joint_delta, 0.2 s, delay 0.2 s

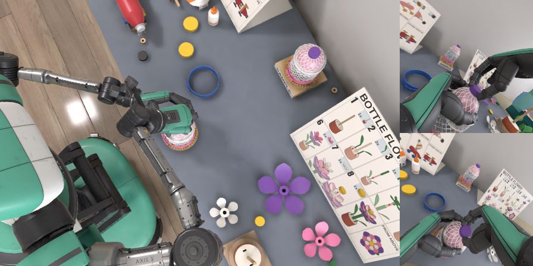R joints 113 30 -101 122 62 -92 109, 451 -33 166, -1 0 -100, 96 -28 -1, 21, tips 7 30 123, 24 64 124, 7 68 125, -10 43 56, -22 42 51. L joints 14 37 -38 121 37 -13 74, 453 -34 130, 8 -98 -18, -99 -6 -10, 63, tips 15 -5 124, 21 -80 126, 5 -85 126, -13 -91 122, -28 -86 109. Torso joints 205. Base. Camera 360 -287 1370, 10 16 -98, 84 -54 0

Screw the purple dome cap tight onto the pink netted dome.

R501500501498505497499502t500498500i500501500m500501500r500500500l500500500 L493495506500494498500502t500501500i500499500m500499500r500499500l500500501 B500500500
